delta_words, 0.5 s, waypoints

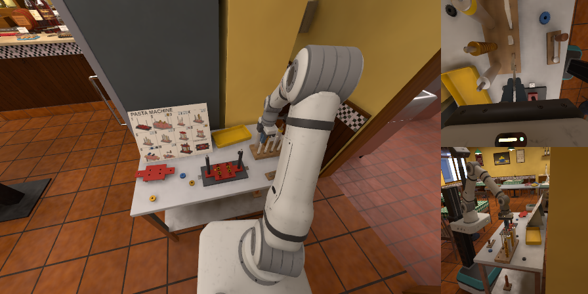R 229 574 559, 0 100 0, 21 0 -98, 5. Base. Camera 721, 0 75 66, 100 0 0

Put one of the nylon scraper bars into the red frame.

R left 18 up 40 near 6 tipaway 0 close 4 B500500500
